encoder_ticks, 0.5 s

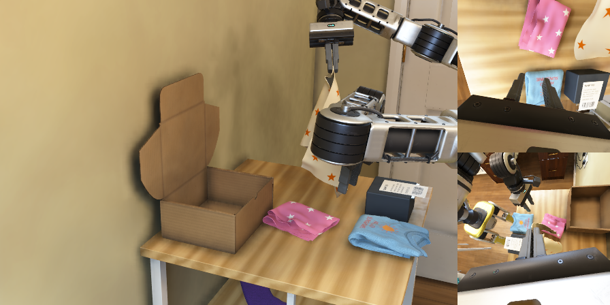R joints 110 -9 -74 18 -52 115 -77, 479 53 385, -42 49 -76, 81 58 -7, 2. L joints 107 65 -102 139 87 -78 79, 333 193 154, 20 -9 -97, 5 -99 10, 37. Torso joints 360. Base. Camera -257 1237 652, 64 -69 -34, -74 -68 0
3296,1950,1202,2256,1460,3352,1167,2,3262,2783,887,3631,3038,1155,2942,37,360,0,0,2048

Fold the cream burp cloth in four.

3296,1950,1202,2257,1460,3353,1166,0,3262,2783,887,3631,3038,1155,2942,37,360,0,0,2048
